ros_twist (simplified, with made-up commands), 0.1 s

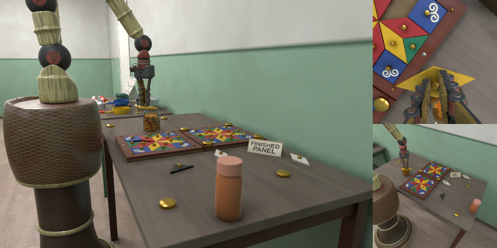R 401 114 175, 0 1 -100, -86 52 1, 12. Base. Camera 524 -1207 371, 6 97 -23, 100 -6 0

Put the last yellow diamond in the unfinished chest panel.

twist: {linear: {x: -0.018, y: -0.218, z: -0.006}, angular: {x: 0.01, y: 0.00, z: 0.54}}
gripper: {position: 0.000}
cmd_vel: {linear: {x: 0.000, y: 0.000}, angular: {z: 0.00}}
